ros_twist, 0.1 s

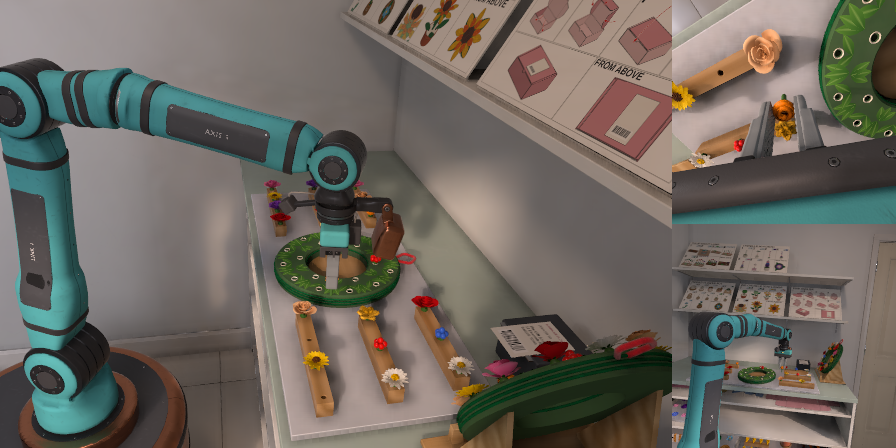R 644 -120 958, -1 -1 -100, 1 100 -1, 21. Base. Camera 629 -953 1499, 2 89 -46, 100 0 4

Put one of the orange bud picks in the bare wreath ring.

twist: {linear: {x: 0.087, y: 0.202, z: -0.004}, angular: {x: 0.00, y: 0.00, z: 0.00}}
gripper: {position: 0.013}
cmd_vel: {linear: {x: 0.000, y: 0.000}, angular: {z: 0.00}}
